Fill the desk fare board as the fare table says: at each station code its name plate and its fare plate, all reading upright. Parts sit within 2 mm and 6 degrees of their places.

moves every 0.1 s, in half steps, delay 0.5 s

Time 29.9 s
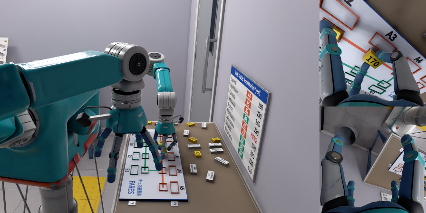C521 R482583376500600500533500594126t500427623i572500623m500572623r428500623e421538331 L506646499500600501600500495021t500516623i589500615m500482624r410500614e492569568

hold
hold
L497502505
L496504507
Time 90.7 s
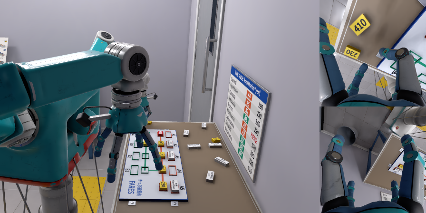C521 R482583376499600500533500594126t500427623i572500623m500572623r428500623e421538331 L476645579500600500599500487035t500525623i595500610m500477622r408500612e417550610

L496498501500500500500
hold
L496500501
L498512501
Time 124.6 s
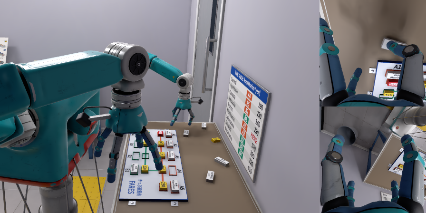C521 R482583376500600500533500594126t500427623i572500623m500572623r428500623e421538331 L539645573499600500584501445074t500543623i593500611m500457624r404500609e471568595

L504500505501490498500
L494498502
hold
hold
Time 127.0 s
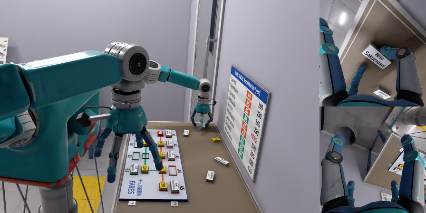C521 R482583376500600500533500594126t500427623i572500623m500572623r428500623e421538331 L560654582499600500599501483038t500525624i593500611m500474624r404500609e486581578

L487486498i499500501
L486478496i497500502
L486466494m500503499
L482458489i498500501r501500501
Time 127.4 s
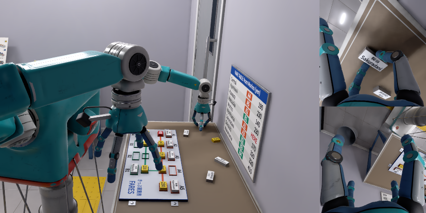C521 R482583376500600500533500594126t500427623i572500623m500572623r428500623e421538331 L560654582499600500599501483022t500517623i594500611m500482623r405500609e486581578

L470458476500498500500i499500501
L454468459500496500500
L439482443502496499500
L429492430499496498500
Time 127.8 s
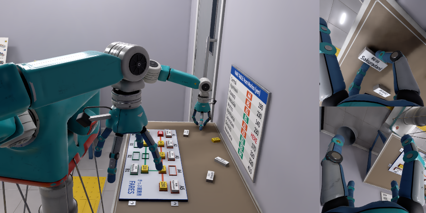C521 R482583376500600500533500594126t500427623i572500623m500572623r428500623e421538331 L560652582499600500598501483021t500517623i592500612m500482623r409500613e485578579

L421498419499494498500
L416500417500494500500e498488501
L414498415501496502500e503488495
L414498415498496501500e508494491
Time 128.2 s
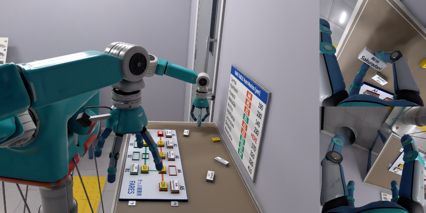C521 R482583376500600500533500594126t500427623i572500623m500572623r428500623e421538331 L554644576499600500599501485021t500517623i591500613m500482623r410500613e479571588

L416498415498494501500
L416498415501494502500
L416498415501494502500
L414500415498494501500
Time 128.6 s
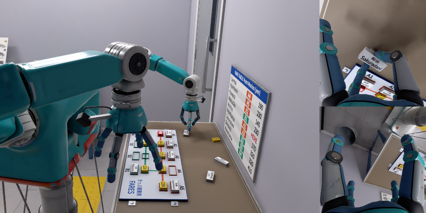C521 R482583376499600500533500594126t500427623i572500623m500572623r428500623e421538331 L537644559500600501599500488021t500516623i590500613m500482623r410500613e472565593

L414498415498494501500
L414498415500494500500
L416500415
L416500415500496500500e555512440
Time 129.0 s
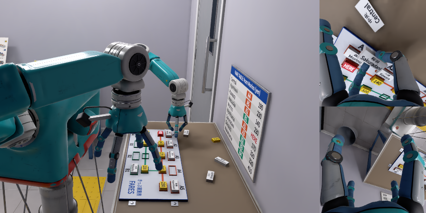C521 R482583376499600500533500594126t500427623i572500623m500572623r428500623e421539331 L519644540500600501600500492021t500516623i590500613m500482623r410500613e472563593

L416502417500494500500e558512428
L419504420501494502500e556522423
L432508433499494502500e545526428
L446510447e534524440
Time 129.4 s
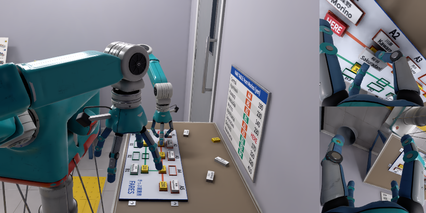C521 R482583376500600500533500594126t500427623i572500623m500572623r428500623e421538331 L501644522500600501600500495021t500516623i590500613m500482623r410500613e479564586

L465506469
L481504485500498500500
L492500494
hold
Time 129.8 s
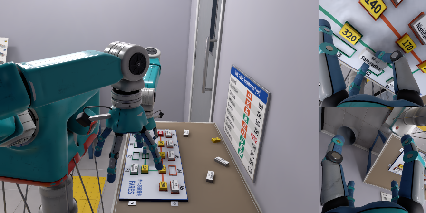C521 R482584376499600500533500594126t500427623i572500623m500572623r428500623e421539331 L484645505500600501600500499021t500516623i590500613m500482623r410500613e490567571

hold
hold
hold
L494500500
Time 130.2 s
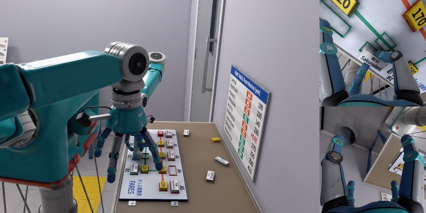C521 R482583376500600500533500594126t500427623i572500623m500572623r428500623e421538331 L478646499500600500600500501021t500516623i590500613m500482623r410500613e493568565

hold
hold
L496500501
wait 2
L496500501500506500500
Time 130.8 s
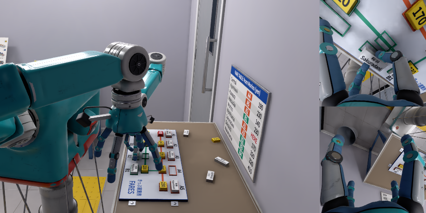C521 R482583376500600500533500594126t500427623i572500623m500572623r428500623e421538331 L478646499500600500600500501021t500516623i590500613m500482623r410500613e493569565

L496502501500512500500
L496508501500510500500
L498512501
L498512501
L496512499
L496512499
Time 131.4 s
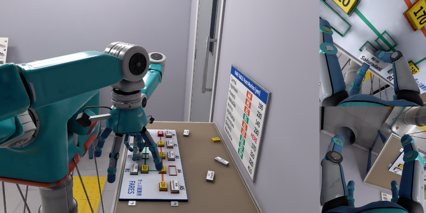C521 R482583376500600500533500594126t500427623i572500623m500572623r428500623e421538331 L478647499500600500600500498021t500516623i590500613m500482623r410500613e492569566

L496508501
L496504501
L496502501t500498499m500502500
Lt500499500m500501500
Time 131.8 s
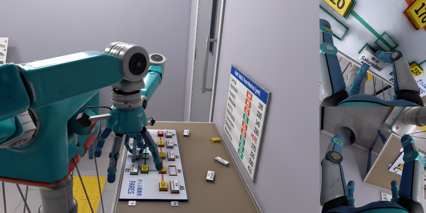C521 R482583376500600500533500594126t500427623i572500623m500572623r428500623e421538331 L478649499500600500600500494021t500516623i590500613m500482623r410500613e493571566

Lt500501500m500499500
Lt500503500m500498500
Lt500504500m500497500
Lt500504500m500496500
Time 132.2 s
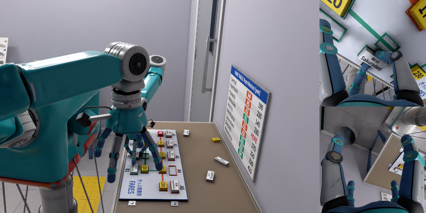C521 R482583376500600500533500594126t500427623i572500623m500572623r428500623e421538331 L478651499500600500600500494021t500516623i590500613m500482623r410500613e493572566

Lt500504500i503500498m500498500r497500498
Li504500497r496500497
hold
L498492499
L498482499t500502501i501500499r499500499
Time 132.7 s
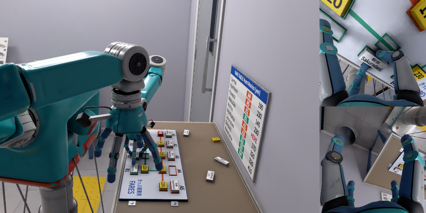C521 R482583376500600500533500594126t500427623i572500623m500572623r428500623e421538331 L478651499500600500600500495027t500520623i590500613m500479623r410500613e493572566

L500470500
L506462500t500504500i502500498m500496500r498500498
L527462498t500512500m500487500
L550468500t500519500i503500497m500480500r497500497e493474504
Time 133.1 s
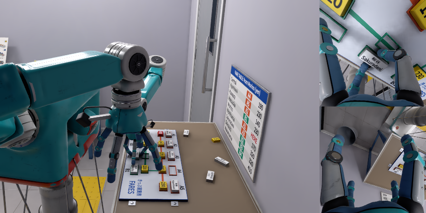C521 R482583376500600500533500594126t500427623i572500623m500572623r428500623e421538331 L478651499500600500600500495031t500522623i594500611m500478623r406500611e493572566

L575480498t500515500e497488503
L588492501i503500497r497500497e500502500
L582498502e505512494
L567498501
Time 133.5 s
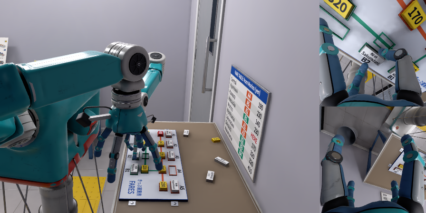C521 R482583376500600500533500594126t500427623i572500623m500572623r428500623e421538331 L481644499500600500600500495040t500528623i593500611m500474623r406500611e491567567

L542498500
L519500501
hold
hold
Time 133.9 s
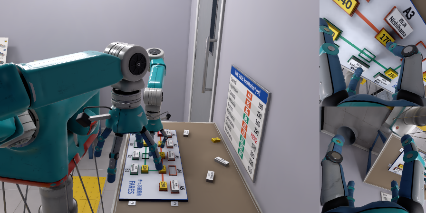C521 R482583376499600500533500594126t500427623i572500623m500572623r428500623e421539331 L499642499499600500600501495071t500542623i593500611m500458623r406500611e491564568

hold
R496496501
R496492501 L498500499
R496486501e533498505 Le507506488
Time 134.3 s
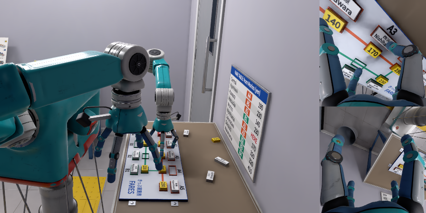C521 R482583376500600500533500594126t500427623i572500623m500572623r428500623e421538331 L506642499499600500600501494072t500542623i593500611m500458623r406500611e491565568

R496482501e535496504 Le507502488
R496480501500502500500e535490504 Le507500488
R496474501e533484505 Le507502488
R496470501e531480507 L496500501e508498485
R496466499e531478507 Le508496485
